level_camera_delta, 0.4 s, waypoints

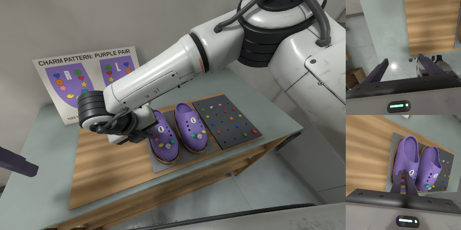R -71 406 257, 26 89 37, 87 -39 32, 14. L -390 312 78, 0 100 0, 94 0 34, 110. Base. Head -7 49. Camera 1334, 0 76 65, 100 0 0

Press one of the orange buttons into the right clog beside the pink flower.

R501501502500500500515 L500500500 B500500500 E500500
